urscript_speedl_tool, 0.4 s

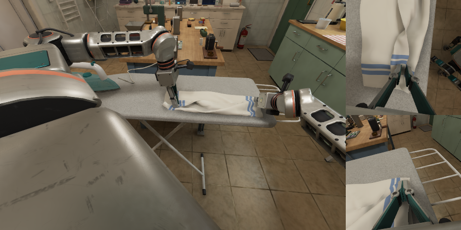R 396 428 553, 11 57 81, 99 0 -14, 0. L 13 427 528, 20 98 0, -21 4 -98, 13. Camera 1328, 0 69 72, 100 0 0

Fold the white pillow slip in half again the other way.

speedl(in_tool([0.000, 0.000, 0.000, 0.00, 0.00, 0.00]), a=5) # right
rq_move(255) # right
speedl(in_tool([0.000, 0.012, 0.002, 0.00, 0.00, 0.00]), a=5) # left
rq_move(251) # left
